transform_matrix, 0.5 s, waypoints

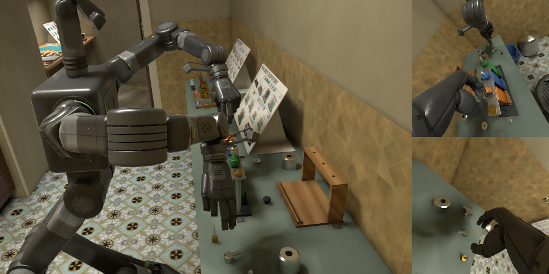R 384 -325 942, 0 0 -100, -1 -100 0, 46, tips 15 17 125, 24 78 126, 6 77 125, -10 40 66, -21 39 59. L 432 48 1040, 0 1 -100, -26 97 1, 15, tips 15 -31 124, 24 -62 126, 6 -62 125, -10 -43 56, -22 -41 51. Base. Camera 315 -964 1470, 5 90 -43, 99 -8 -7
right matrix: 1.000 -0.006 -0.004 0.384 -0.006 -1.000 0.001 -0.325 -0.004 -0.001 -1.000 0.942; gripper: 0.046; thumb: 0.015 0.017 0.125; index: 0.024 0.078 0.126; middle: 0.006 0.077 0.125; ring: -0.010 0.040 0.066; little: -0.021 0.039 0.059
left matrix: -0.966 -0.257 -0.002 0.432 -0.257 0.966 0.006 0.048 0.001 0.006 -1.000 1.040; gripper: 0.015; thumb: 0.015 -0.031 0.124; index: 0.024 -0.062 0.126; middle: 0.006 -0.062 0.125; ring: -0.010 -0.043 0.056; little: -0.022 -0.041 0.051
base: 0.000 0.000 0.000

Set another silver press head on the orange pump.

right matrix: 0.896 -0.444 -0.006 0.379 -0.444 -0.896 0.005 -0.344 -0.008 -0.002 -1.000 0.893; little: -0.021 0.040 0.059
left matrix: -0.952 -0.307 0.000 0.438 -0.307 0.952 0.003 0.019 -0.001 0.003 -1.000 1.034; gripper: 0.000; thumb: 0.018 -0.057 0.114; index: 0.021 -0.046 0.120; middle: 0.006 -0.050 0.120; ring: -0.011 -0.043 0.055
